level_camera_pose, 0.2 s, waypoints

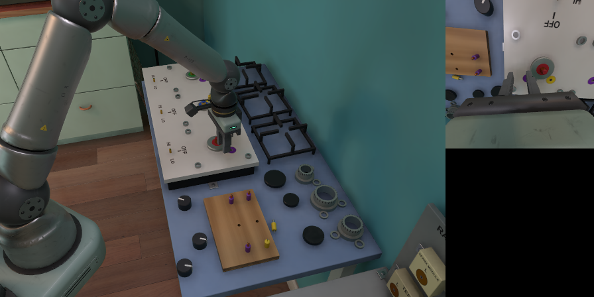R 1 742 788, 0 100 0, -41 -1 91, 26. Base. Camera 854, 0 69 72, 100 0 0
R500685447500600500459499591026 B500500500

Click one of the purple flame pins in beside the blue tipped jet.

R502687435500600500465500594026
